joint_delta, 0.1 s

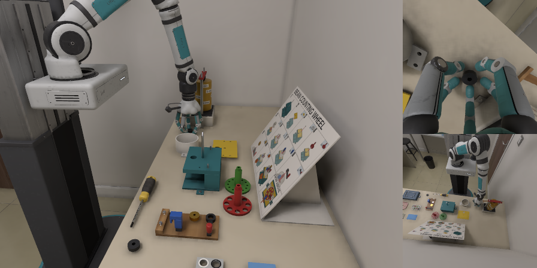R joints -40 48 116 -1 16 -26, 396 285 16, 0 0 -100, 39 92 0, 43, tips 0 -29 147, 28 -9 146, 17 24 147, -17 24 146, -28 -9 147. Torso joints 730. Base. Camera 524 -811 525, -6 90 -44, 100 6 -1

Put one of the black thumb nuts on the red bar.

R500500500501500500496t500503500i498501500m498497500r502498500l503501500 B500500500
